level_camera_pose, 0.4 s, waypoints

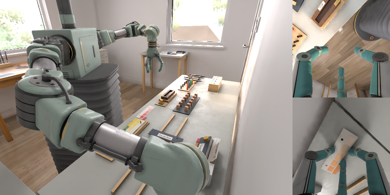R 47 444 172, 1 100 0, -92 1 40, 36, tips 0 -27 147, 20 17 144, -18 17 145. L 37 290 1064, 0 100 0, -70 1 -72, 75, tips 0 46 146, 39 -23 146, -39 -23 146. Base. Camera 460, -1 43 90, 100 3 0
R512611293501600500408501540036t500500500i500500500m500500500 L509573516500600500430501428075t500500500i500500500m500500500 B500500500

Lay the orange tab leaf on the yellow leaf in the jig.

R510601300500600500409500541021t500511497i497493498m503493498 L509573516501600500430501428075i501500500m499500500
